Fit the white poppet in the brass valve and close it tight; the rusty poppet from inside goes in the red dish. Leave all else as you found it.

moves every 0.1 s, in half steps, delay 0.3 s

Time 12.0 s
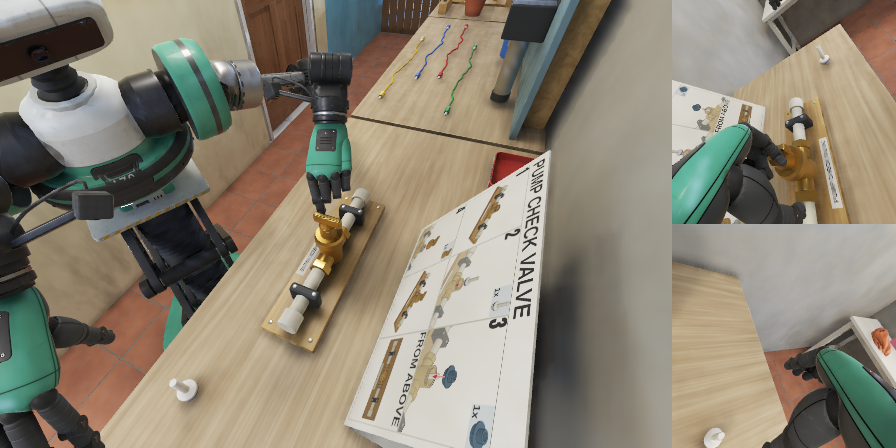C549 R431588271500600500530500405096t515488623i521606624m504606625r487607622l472604602e342560279 L488604356500600499511501599030t515486624i514426625m506456574r490460566l478461560e485590455

L520500469500486500500i500493501
L531500484500486500500i500492501
L535500496500486500500i499493500
L537498512499486499500i499493500
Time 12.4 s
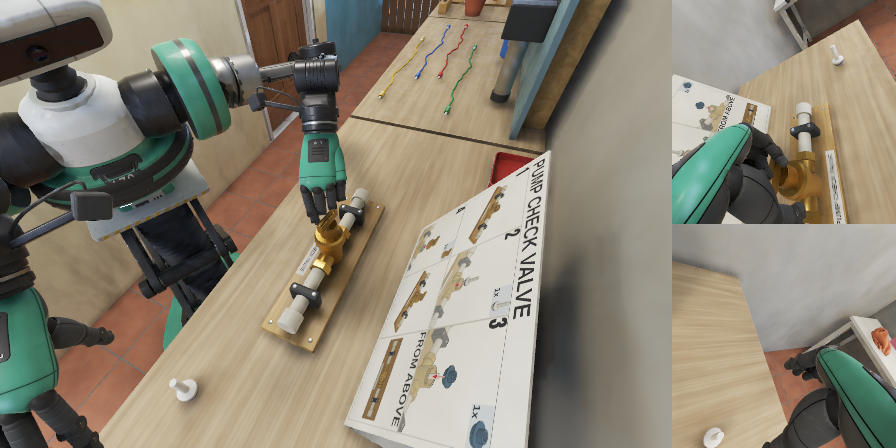C549 R431588270500600500530500405096t515488623i521606624m504606625r487607622l472604602e342560279 L487604348500600500502500600030t515486624i516426625m506456574r490460566l478461560e488581453

L529498525499486499500i498496500
L516498534500484500500
L502500537500486500500i498502500
L498500527500492500500i499505499
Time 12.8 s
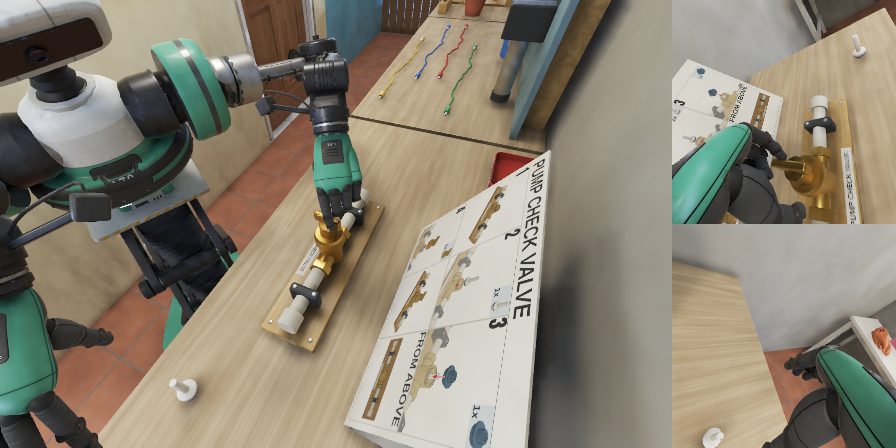C549 R431588270500600500530500405096t515488623i521606624m504606625r487607622l472604602e342560279 L493604348500600500492500600035t515486624i516417626m506456574r490460566l478461560e489579452

Li499507499
Li500508499
Li501507500
Li501507500
